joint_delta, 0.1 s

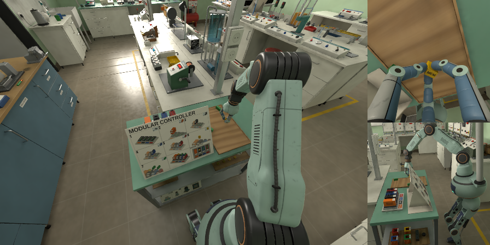R joints 30 41 89 8 43 111, 475 -275 79, 3 2 -100, -84 -55 -3, 11, tips 0 -11 145, 14 6 146, -13 6 146. Torso joints 282. Base. Camera 44 183 728, 60 -22 -77, -35 -94 0

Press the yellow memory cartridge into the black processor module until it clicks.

R471474467487561518489t500511494i482491489m518491489
